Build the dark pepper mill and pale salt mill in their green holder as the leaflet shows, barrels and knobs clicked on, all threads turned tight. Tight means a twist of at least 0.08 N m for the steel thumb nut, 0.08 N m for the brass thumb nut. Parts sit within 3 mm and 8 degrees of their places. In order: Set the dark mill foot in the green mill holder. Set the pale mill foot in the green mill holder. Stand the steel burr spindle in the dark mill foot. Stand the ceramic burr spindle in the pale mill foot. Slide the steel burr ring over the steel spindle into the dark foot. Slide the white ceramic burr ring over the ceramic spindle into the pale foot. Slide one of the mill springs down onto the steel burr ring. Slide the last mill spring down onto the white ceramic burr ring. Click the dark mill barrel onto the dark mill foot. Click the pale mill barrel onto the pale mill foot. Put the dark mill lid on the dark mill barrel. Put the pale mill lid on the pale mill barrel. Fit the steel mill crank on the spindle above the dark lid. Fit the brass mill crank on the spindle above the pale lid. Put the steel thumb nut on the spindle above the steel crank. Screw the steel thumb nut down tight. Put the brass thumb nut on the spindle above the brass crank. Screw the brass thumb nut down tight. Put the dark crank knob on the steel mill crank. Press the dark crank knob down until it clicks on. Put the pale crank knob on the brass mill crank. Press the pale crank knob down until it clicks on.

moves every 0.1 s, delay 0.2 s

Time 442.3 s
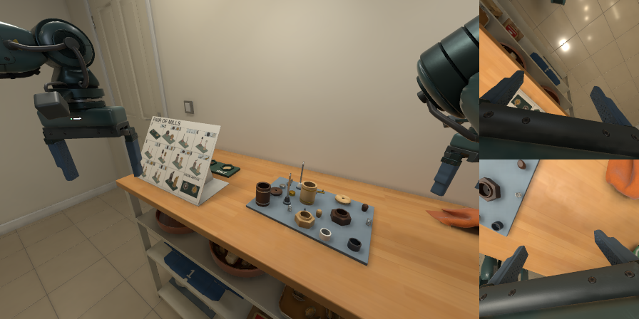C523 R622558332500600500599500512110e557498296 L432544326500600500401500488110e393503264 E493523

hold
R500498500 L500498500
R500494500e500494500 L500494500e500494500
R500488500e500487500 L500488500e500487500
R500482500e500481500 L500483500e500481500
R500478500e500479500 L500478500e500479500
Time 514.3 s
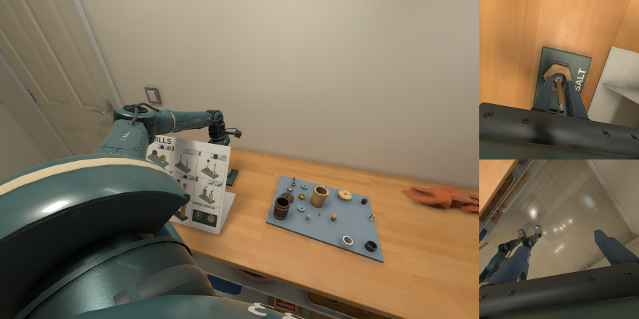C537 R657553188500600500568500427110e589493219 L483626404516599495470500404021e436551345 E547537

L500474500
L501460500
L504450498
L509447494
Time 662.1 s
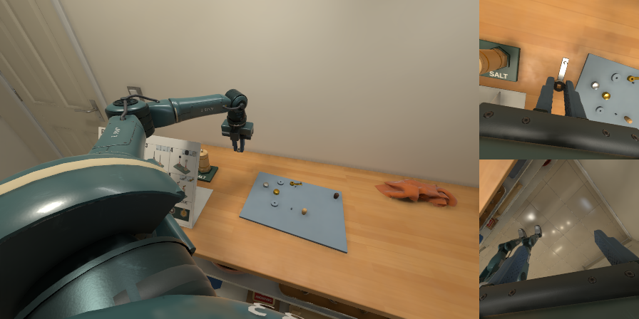C537 R657552188500600500568500427110e588492219 L496603399506598517595499470017e433547344 E547537

L446496512
L446496511
L446497510
L446497511
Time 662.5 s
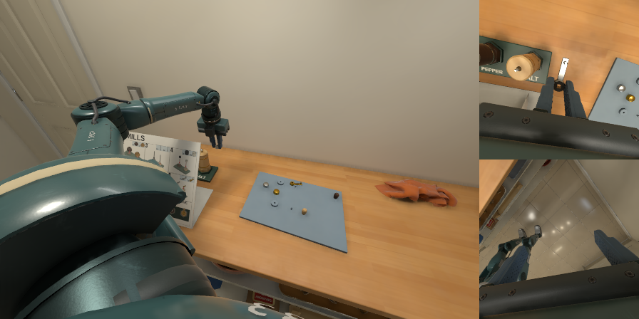C537 R657552188500600500568500427110e588492219 L473602404506598517596499471017e421546338 E547537

L446497511500499501500
L447497511
L450499510
L455502509
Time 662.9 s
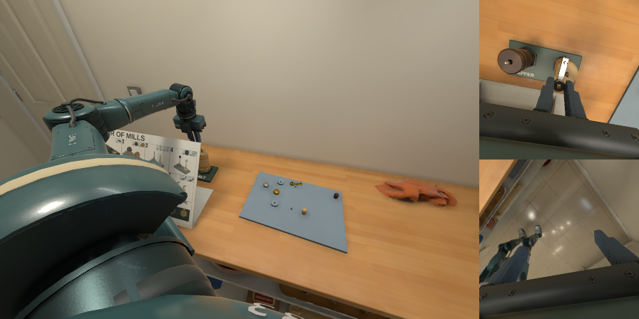C537 R657552188500600500568500427110e588492219 L450601409506598517596499471017e413545332 E547537

L471508506
L486513503
L496510501
hold
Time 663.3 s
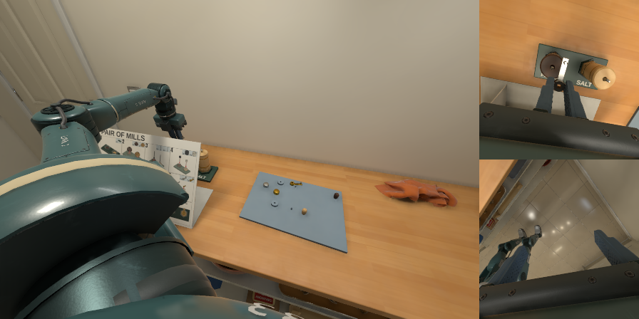C537 R657552188500600500568500427110e589492219 L432602412506598517596499472017e411545330 E547537

hold
hold
L499502504500499499500
L499503509
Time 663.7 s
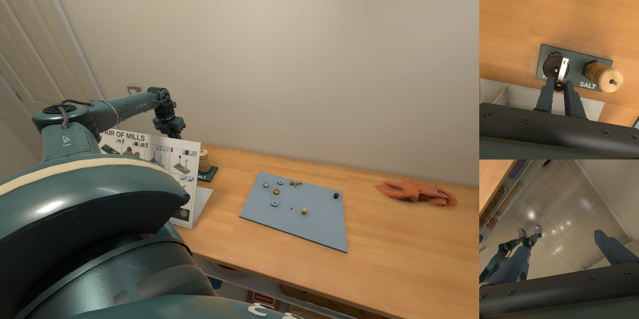C537 R657552188500600500568500427110e588492219 L431605413505598517596500472017e411545330 E547537

L498504511
L499504510501499500500
L499503507
L500503504
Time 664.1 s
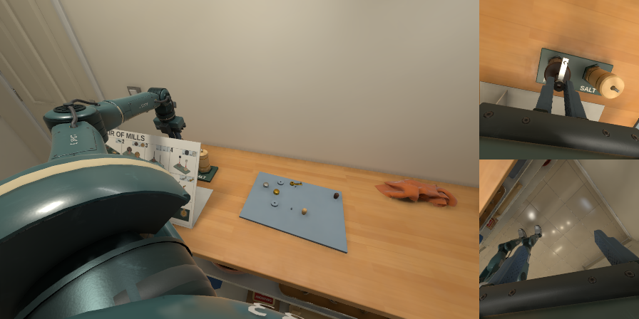C537 R657552188500600500568500427110e588492219 L430606416506598517596499473017e413546332 E547537

L499505501
L500507500
L500508500
L500509500
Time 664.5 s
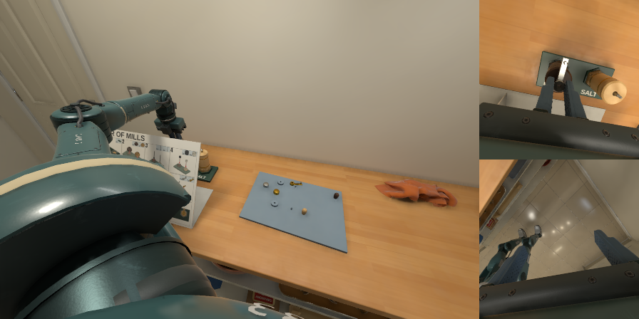C537 R657552188500600500568500427110e588492219 L430608417506598518596499474017e415546334 E547537

L500509500
L500507500
L500504500
hold
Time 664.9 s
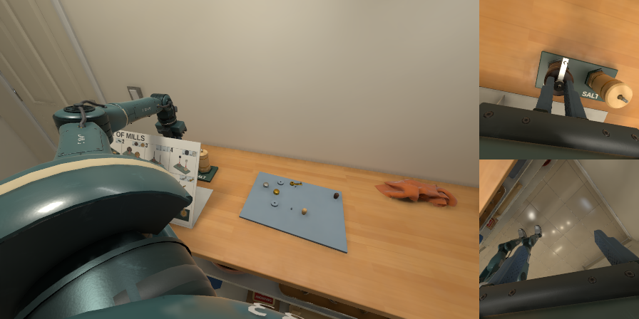C537 R657552188500600500568500427110e588492219 L430611418506598518596499474017e415547334 E547537

hold
L500500500500500500510
hold
hold
hold
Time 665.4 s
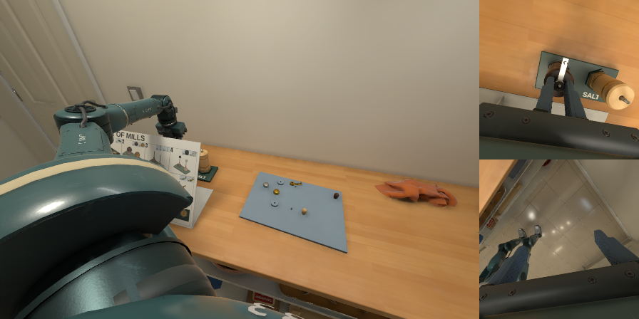C537 R657552188500600500568500427110e588492219 L430612418506598518596499474018e416547334 E547537

L500499500
L500492500
L502482500
L510471498
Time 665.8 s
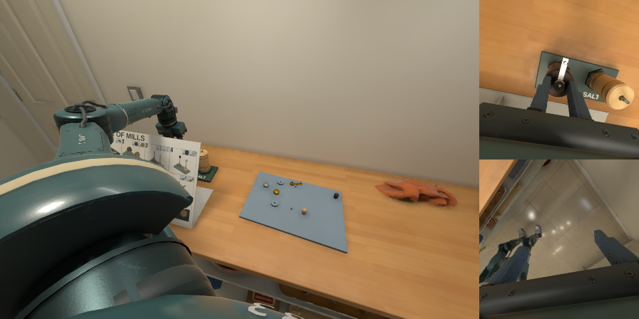C537 R657552188500600500568500427110e588492219 L430612417506598518596499473027e416547334 E547537

L521467495500499500500
L536479492501498499500
L548495489502498499500
L553506488502498500500
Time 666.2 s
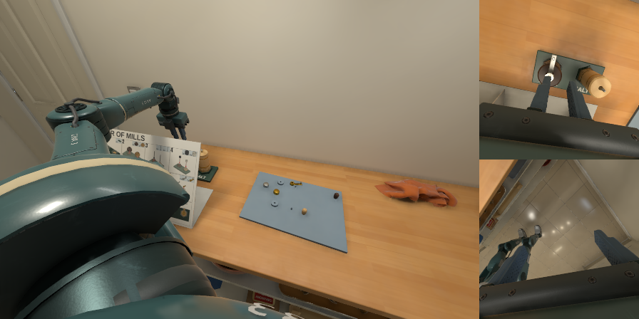C537 R657552188500600500568500427110e588492219 L436600416506598518597499474027e414546333 E547537

L555510488502497500500
L555511488502497499500
L554511487502498499500
L554511487502498499500
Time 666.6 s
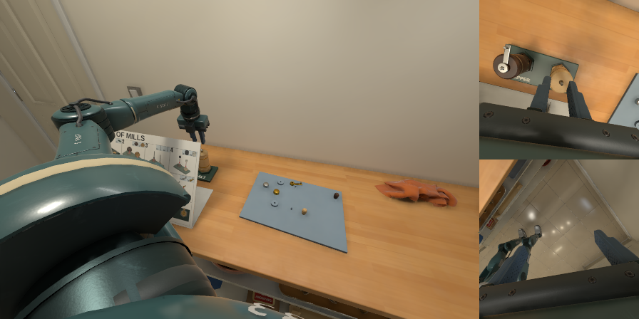C537 R657552188500600500568500427110e588492219 L461603410506597522598499479027e417546335 E547537

L554511488502498499500
L554511488502497499500
L554511487e526503514
L554511487501498499500
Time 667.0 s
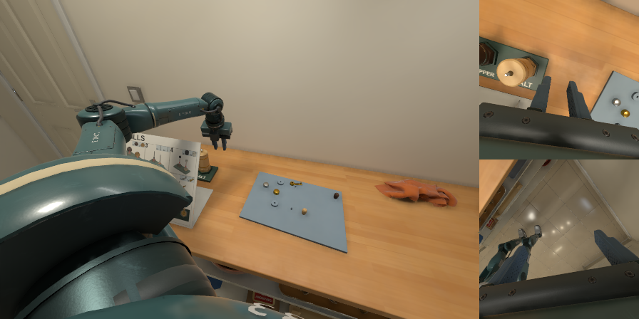C537 R657552188500600500568500427110e588492219 L481607406506597525598499481027e423548339 E547537

L554509488502497499500
L553511488502497500500
L553510488502498500500
L554511488502498499500
